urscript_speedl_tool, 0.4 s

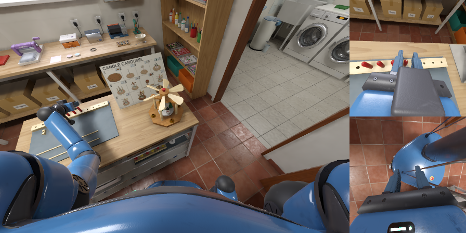R 216 798 -26, -2 94 -35, -80 -22 -56, 40. L -669 585 514, -23 57 79, 96 0 28, 26. Base. Camera 1465, 0 82 58, 100 0 0

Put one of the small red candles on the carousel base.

speedl(in_tool([0.000, 0.000, 0.000, 0.00, 0.00, 0.00]), a=5) # right
rq_move(147) # right
speedl(in_tool([-0.052, -0.001, 0.033, 0.00, 0.00, 0.00]), a=5) # left
rq_move(185) # left
set_base([0.000, 0.000, 0.000])
